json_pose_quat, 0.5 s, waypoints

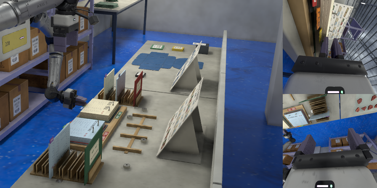R 420 -280 540, 0 0 -100, 0 -100 0, 94. L 251 405 73, 99 0 -10, 10 1 99, 13. Base. Camera 920 -1575 862, -17 93 -33, 98 20 6
{"right": {"position": [0.420, -0.280, 0.540], "rotation": [0.000, -1.000, 0.000, 0.000], "gripper": 0.094}, "left": {"position": [0.251, 0.405, 0.073], "rotation": [0.475, 0.522, 0.527, 0.474], "gripper": 0.013}, "base": [0.000, 0.000, 0.000]}

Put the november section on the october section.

{"left": {"position": [0.234, 0.411, 0.127], "rotation": [0.452, 0.522, 0.545, 0.476], "gripper": 0.025}}
